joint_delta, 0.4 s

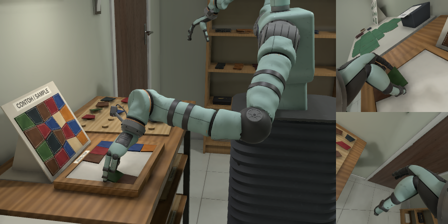R joints 32 142 -25 140 102 -51 90, 360 -376 275, 0 0 -100, 91 -42 0, 81, tips 13 -10 103, 18 89 104, 3 90 105. L joints 14 53 -1 97 49 -107 134, 470 549 37, 30 -1 -95, -4 -100 -1, 36, tips 13 -4 105, 13 -68 105, 6 -37 54. Torso joints 250. Base. Camera 146 1393 486, 19 -93 -30, -98 -20 0

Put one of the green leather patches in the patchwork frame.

L499499500502500499501499t499501500i500500500m500500500 B500500500
